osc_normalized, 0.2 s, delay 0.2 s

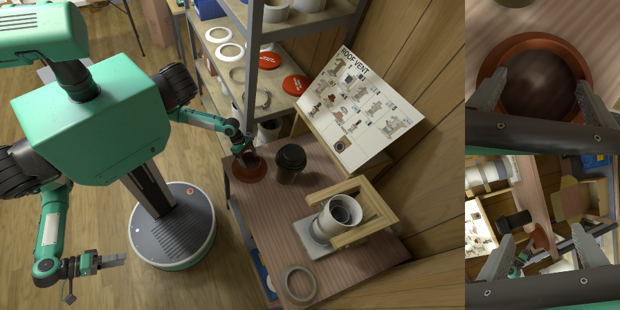R 285 -220 922, 38 81 -44, -22 -38 -90, 68. L 226 463 794, 57 10 -82, 18 -98 1, 84. Base. Camera 665 -17 1813, -43 35 -83, 65 76 -1

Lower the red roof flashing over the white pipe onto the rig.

[0.000, 0.000, 0.000, 0.000, 0.000, 0.000, -0.24, 0.001, 0.002, 0.032, 0.000, 0.000, 0.000, -0.72, 0.000, 0.000, 0.000]
